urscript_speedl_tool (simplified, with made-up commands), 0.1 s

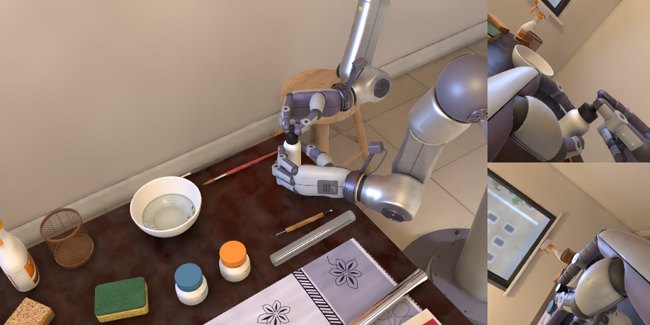R 45 741 822, -37 -3 -93, -93 2 37, 0, tips 17 36 137, 23 60 139, 6 32 87, -11 29 76. L 46 795 808, -36 18 91, 93 5 36, 30, tips 16 -28 136, 25 -75 138, 5 -74 138, -14 -73 133. Camera 901, -5 71 70, 100 7 0

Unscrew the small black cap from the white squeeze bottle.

right: speedl(in_tool([0.000, 0.000, 0.000, 0.00, 0.00, 0.00]), a=5)
right: rq_move(255)
right: set_thumb([0.030, 0.162, -0.130])
right: set_index([-0.010, -0.142, -0.151])
right: set_middle([0.000, 0.004, -0.011])
right: set_ring([0.000, -0.010, -0.009])
left: speedl(in_tool([0.000, 0.000, 0.000, 0.00, 0.00, 0.00]), a=5)
left: rq_move(218)
left: set_thumb([0.000, 0.000, 0.000])
left: set_index([0.000, 0.000, 0.000])
left: set_middle([0.000, 0.000, 0.000])
left: set_ring([0.000, 0.000, 0.000])
